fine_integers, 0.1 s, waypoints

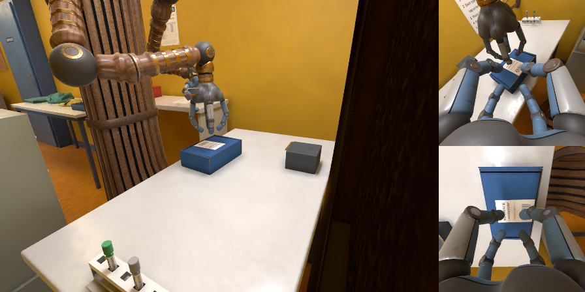R 473 -28 146, 3 0 -100, -65 76 -2, 52, tips 0 -36 179, 36 0 179, 0 36 179, -36 0 179. L 339 99 222, 62 -67 -40, -52 -74 43, 59, tips 0 40 179, 40 0 179, 0 -39 179, -39 0 179. Base. Camera 968 -741 401, -50 79 -36, 85 52 -4
47325,-2801,14634,-10783,29212,-148,5207,0,-3578,17925,3582,-7,17882,-9,3589,17872,-3566,39,17888,33946,9866,22200,21557,-3651,11285,5920,0,3990,17906,3961,-29,17859,35,-3890,17900,-3943,43,17904,0,0,0

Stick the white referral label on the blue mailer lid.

48768,-2947,18913,-10794,29233,-169,5216,0,-3546,17900,3648,-12,17867,-1,3559,17862,-3531,27,17905,33970,9828,22149,21557,-3652,11286,5937,0,3889,17903,3877,-28,17856,31,-3929,17913,-3957,41,17899,-8,-9,0
